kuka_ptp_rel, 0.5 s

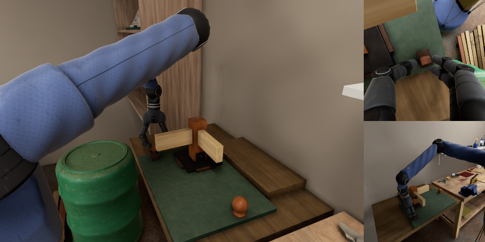R joints 108 -6 -118 86 -68 29 43, 684 195 70, -16 -12 -98, -73 68 3, 33, tips 0 -29 176, 15 27 178, -15 27 178. Torso joints 720. Base. Camera 104 -658 606, 62 69 -38, 74 -68 -2

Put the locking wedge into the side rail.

PTP_REL {A1 -0.06, A2 -0.06, A3 -0.02, A4 -0.08, A5 0.00, A6 -0.02, A7 -0.01}
GRIP(30.6)
SET_thumb({thumb_x 0.0, thumb_y -0.1, thumb_z 1.2})
SET_index({index_x 0.0, index_y 0.3, index_z 1.8})
SET_middle({middle_x 0.0, middle_y 0.9, middle_z 1.8})
